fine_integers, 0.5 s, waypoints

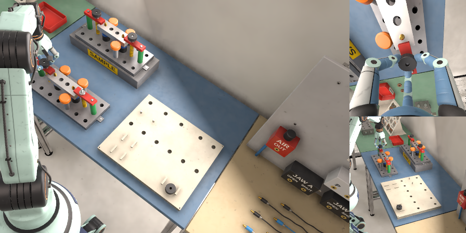R 373 386 125, 0 0 -100, -71 71 0, 31, tips 0 -24 146, 21 12 146, -19 12 146. Base. Camera -61 -377 1149, 48 18 -86, 57 -81 16
37274,38596,12462,-12047,28991,-11,3148,0,-2410,14571,2112,1199,14594,-1930,1222,14593,0,0,0

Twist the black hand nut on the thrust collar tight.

37228,38571,12538,4984,30990,-47,1648,0,-392,13624,-522,-318,13063,484,-365,13088,-4,-6,0
